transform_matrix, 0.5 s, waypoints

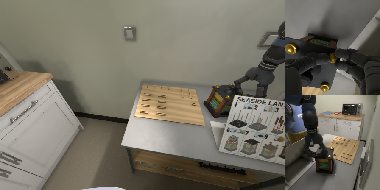R 768 -383 169, 0 0 -100, -80 -60 0, 12, tips 0 -19 158, 15 14 160, -15 16 160. Base. Camera 135 20 612, 70 24 -68, 32 -95 -1
matrix: 0.599 -0.801 -0.004 0.768 -0.801 -0.599 0.002 -0.383 -0.004 0.002 -1.000 0.169; gripper: 0.012; thumb: 0.000 -0.019 0.158; index: 0.015 0.014 0.160; middle: -0.015 0.016 0.160
base: 0.000 0.000 0.000

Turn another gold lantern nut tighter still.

matrix: 0.342 -0.940 -0.002 0.767 -0.940 -0.342 0.004 -0.383 -0.004 0.001 -1.000 0.169; gripper: 0.000; thumb: 0.000 -0.011 0.153; index: 0.015 0.006 0.155; middle: -0.015 0.006 0.155
